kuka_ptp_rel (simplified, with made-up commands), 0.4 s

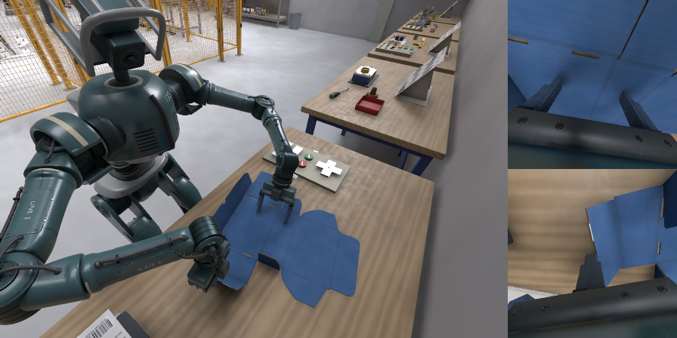R joints 83 53 -91 104 84 -86 50, 453 -247 72, 1 -3 -100, -3 100 -3, 0. L joints 73 32 -87 85 92 -63 -41, 503 63 18, 0 -42 -91, 100 0 0, 96. Torso joints 333. Base. Camera 633 -442 697, -29 69 -67, 90 43 5

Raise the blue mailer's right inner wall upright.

R: PTP_REL {A1 -0.03, A2 -7.35, A3 1.00, A4 0.04, A5 -0.31, A6 -1.53, A7 7.44}
L: PTP_REL {A1 0.04, A2 0.03, A3 -0.02, A4 0.15, A5 -0.07, A6 0.00, A7 0.14}
L: GRIP(96.4)
